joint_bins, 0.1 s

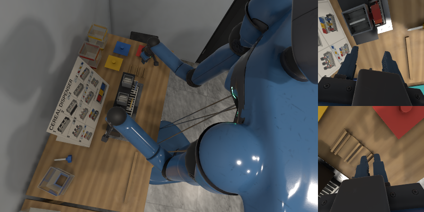R joints 24 4 82 0 -76 -1, 462 -382 90, 16 -7 -98, -39 -92 0, 14. L joints -14 -6 120 3 -110 -90, 388 131 237, 6 -6 -100, -96 25 -7, 51. Torso joints 805. Base. Camera 249 336 1179, -1 -39 -92, -90 -40 18

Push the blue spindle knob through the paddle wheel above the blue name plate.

128 128 128 128 128 128 38 140 131 120 131 133 156 139 128 128 128 128
